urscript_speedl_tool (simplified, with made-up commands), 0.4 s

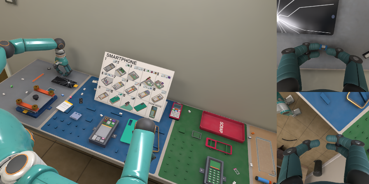R 75 772 447, 1 100 1, 91 -1 41, 14, tips 0 -16 130, 12 15 131, -12 15 130. L -439 877 1157, -2 100 -1, -94 -2 34, 14, tips 0 16 129, 12 -15 131, -12 -15 130. Base. Camera 881, 6 65 76, 100 -9 0

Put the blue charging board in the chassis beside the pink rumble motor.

right: speedl(in_tool([0.000, 0.000, 0.000, 0.00, 0.00, 0.00]), a=5)
right: rq_move(227)
right: set_thumb([0.000, 0.000, 0.000])
right: set_index([0.000, 0.000, 0.000])
right: set_middle([0.000, 0.000, 0.000])
left: speedl(in_tool([-0.001, -0.002, 0.016, 0.00, 0.00, 0.00]), a=5)
left: rq_move(227)
left: set_thumb([0.000, 0.000, 0.000])
left: set_index([0.000, 0.000, 0.000])
left: set_middle([0.000, 0.000, 0.000])
set_base([0.000, 0.000, 0.000])
